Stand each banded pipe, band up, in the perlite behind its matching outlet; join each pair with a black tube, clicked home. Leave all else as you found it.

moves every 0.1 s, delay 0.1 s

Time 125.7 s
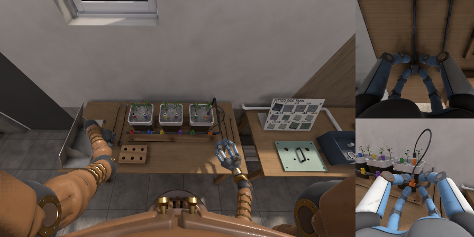C558 R574732348467499594569567525037t500472679i528500679m500528679r472500679e556670209 L362776369500600504572497570041t500530679i530500679m500470679r469500679e420663291 E500557

hold
hold
hold
Lt500495500i494500499m499504500r504500500
Li494500500
Lt500495500m500505500r504500500
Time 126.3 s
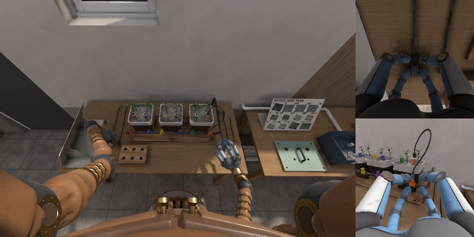C558 R574732348467499594569567525037t500472679i528500679m500528679r472500679e556670209 L362778369500600504572498570039t500529679i529500679m500471679r470500679e420663291 E500557

Lt500495500i495500500m500505500r504500500
Lt500495500i494500500m500499500r499500500
Lt500495500i494500500
Lt500495500i494500500
Lt500495500i494500499
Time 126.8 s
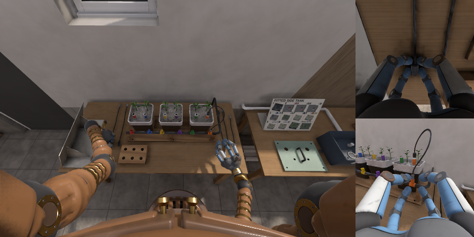C558 R574732348467499594569567525037t500472679i528500679m500528679r472500679e556670209 L362778369500600504572498570027t500521679i521500679m500474678r473500678e420663292 E500557

L501501499t500495500i494500500
Lt500495500i494500500
Lt500498499i498501499
Lt500495497i493501496m500506498r506500498
Lt500492495i488501493m500512495r512500495
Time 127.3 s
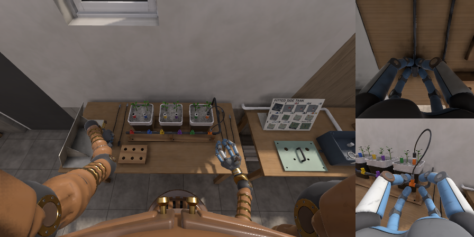C558 R574732348467499594569567525037t500472679i528500679m500528679r472500679e556670209 L362777370499600504572498570024t500516680i516499680m500473679r472500679e420663291 E500557

Lt500489495i484501492m500514494r514500494
R500500499499499499500 L500496498t500490495i485501492
R500501498498498498500 L501487498
R500502497497497496500 L501476495502500499500t500493496i488501493m499509496r508498496
R500503497495496494500 L500467488506500499500t500494497i489501495m498507497r507498498
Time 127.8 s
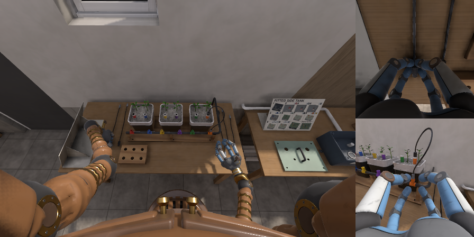C558 R574732348466501594570567525037t500472679i528500679m500528679r472500679e557670208 L363776369500600504572497570017t500513678i514499679m502477677r477502677e421664290 E500557

R499503497494495494500 L500462479509500500500t500493496i488502493m498509496r508498496
R500503497494496494500 L500460474511501500500t500492496i486502493m498510496r509498496
R500503498495496494500 L500460471512501499500t500491495i485502492m498511495r510498495
R499503499494495494500 L500458469513500499500
R499503499493495494500 L500456468514500499500
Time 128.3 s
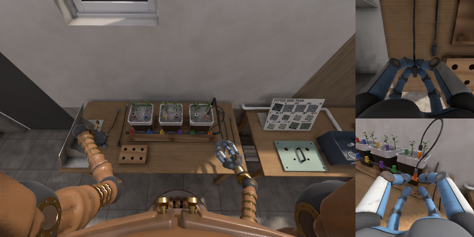C558 R573735347459514590575561524037t500472679i528500679m500528679r472500679e560669206 L362756359500598521572486568017t500513679i514499679m502477678r477502677e430673267 E500557

R498504498493495494500 L500455467514501499500
R499504497494495494500 L500455466514501499500
R499503497494495494500 L500455466514501499500
R499503498493495494500 L500454467514502498500
R499504498493495494500 L499454468514502498500
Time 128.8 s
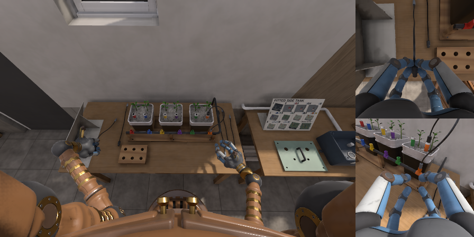C558 R572737346453530583580555525037t500472679i528500679m500528679r472500679e565669204 L362731343500589545573469562017t500513678i514499679m502477678r477502677e437676239 E500557

R498503499494495494500e512499499 L499455468514501499500
R498503498494494494500 L500455468514501499500
R498503498493494494500 L502454470513503498500
R499503498494495494500 L505453477511506498500e504497486
R498503499494495494500 L511454485508508498500
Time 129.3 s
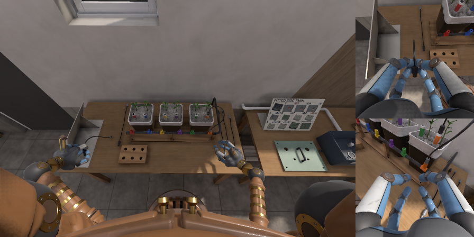C558 R571740346450545574583549527037t500472679i528500679m500528679r472500679e571668205 L362706327503576565574454550017t500513678i514499679m502477678r477502677e443674223 E500557

R498504498494495494500 L522457495504511498500
R498504499494494494500 L532464501501514498500
R498504499494494494500 L542475503500515498500
R498504499494494494500 L549484504500515497500
R499503498495495494500 L553492503501514497500
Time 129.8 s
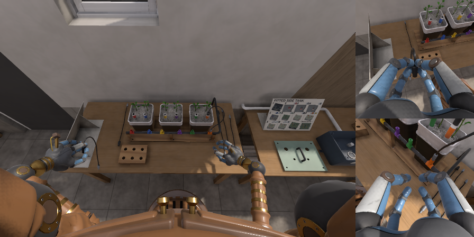C558 R569743345448558563585542531037t500472679i528500679m500528679r472500679e574669207 L377686324519571568581449531017t500513678i514499679m502477678r477502677e443674221 E500557

R499503498495495494500 L554498503501514497500
R498503498495494494500 L554500503501515498500
R497504498495494494500 L554501504501515498500
R497504498495495494500 L554501504501514497500
R498504498495495493500 L554501504501514497500
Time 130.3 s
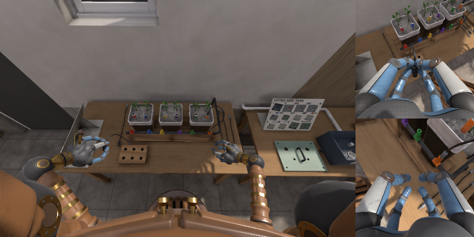C558 R568746344450569552586536536037t500472679i528500679m500528679r472500679e575670211 L406684327538570561584447509017t500513678i514499679m502477678r477502677e445671212 E500557

R498504498495494493500 L555501503501514498500
R497503499495494493500 L555501503501514498500
R497503499496495493500 L554501503501513497500
R497504498496495493500 L553501503501513497500
R497504498495495493500 L554501503502513497500
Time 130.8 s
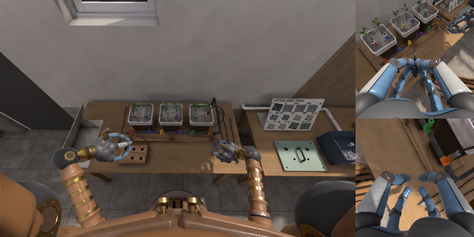C558 R567748343455579540586528542037t500472679i528500679m500528679r472500679e576671215 L436685329554568550582444488017t500513678i514498679m502477678r477502677e445669206 E500557

R497504498495495493500 L554501503502513498500
R497504498496495493500 L554501503502513498500
R497504498496495493500 L553501503502512498500
R497504498495495492500 L554501503502512497500
R497504498495495492500 L554502503502512497500
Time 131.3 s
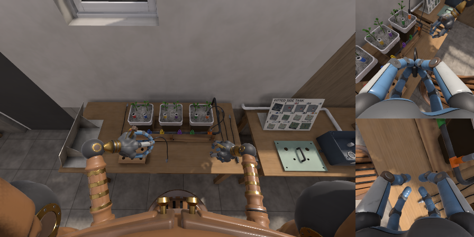C558 R566751341462588530585520548037t500472679i528500679m500528679r472500679e576672219 L466686331567564537575442467017t500513678i514498679m502477678r477502677e442670207 E500557

R497504498495495493500 L553501503502512498500
R497504498495495493500 L550503502502512498500
R497504498496495492500 L541509503501510499500r510498495
R496504498495496492500 L526518503501508501500
R496504498495496492500 L505530502501506504500
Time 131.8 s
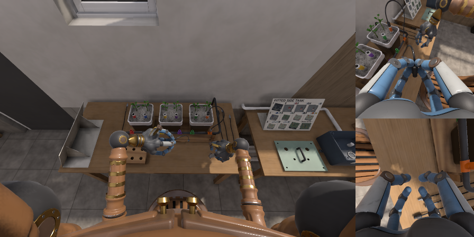C558 R565754340473594519583513555037t500472679i528500679m500528679r472500679e576673224 L494689332575562523564441451017t500513678i514498679m502477678r477502677e440672215 E500557

R496504498495495493500 L488541501500505506500
R497504498495495493500 L477545502499504507500
R496504499495495493500 L472544502499503508500
R496504498494496493500 L466540503499503509500
R497503498495496493500 L461536503499503510500
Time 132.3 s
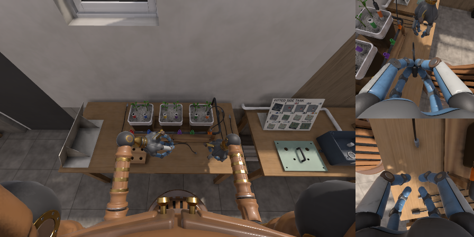C558 R564757339485599508579507561037t500472679i528500679m500528679r472500679e574674230 L488710333570570516565447445016t500513678i514498679m502477678r477502677e439673219 E500557

R497503499496496494500 L459534503498502511500
R497502498497497496500 L459533502498502511500
R495502499498499498500 L459532503499503511500
R489503500 L458532502499503511500
R475507501 L456530503499503512500
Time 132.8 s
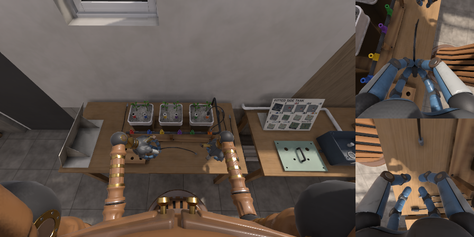C558 R562759338494600500576505565037t500472679i528500679m500528679r472500679e572675235 L466730335557581510570458442016t500513678i513498679m502477678r477502677e438674224 E500557

R462510502 L455527503499502512500
R454512503 L454525503498502512500
R455512503 L454525503498503512500
R465509502 L456526503499503512500
R478505501 L462528503499502512500
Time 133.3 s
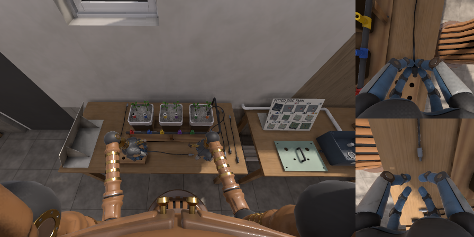C558 R543765340494600500576505565037t500472679i528500679m500528679r472500679e568676240 L441746337540592505574471439016t500513678i513498679m501477678r477502677e438675232 E500557

R491502499 L475530501499502511500
L489528501499502510500
R501499499 L499521500500502507500
L503512500
hold
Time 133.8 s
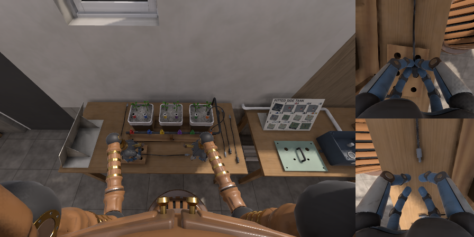C558 R537766340494600500576505565037t500472679i528500679m500528679r472500679e567676241 L428761338525597502575482436016t500513678i513498679m501477678r477502677e438676237 E500557

Lt500493496i489502494m499508496r507498496
L500499499500500501500t500494497i490502495m499507497r506498497
hold
hold
R498500500500499500500
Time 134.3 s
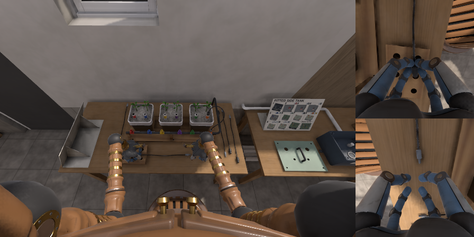C558 R537766340494600500576505565037t500472679i528500679m500528679r472500679e567676241 L429762338523597502575483436017t500514679i514498679m502477678r477502677e438676237 E500557

R486502502500497500500
R472504505500495500500
R464505507501494500500
R462506508501493500500
R470507506500494500500
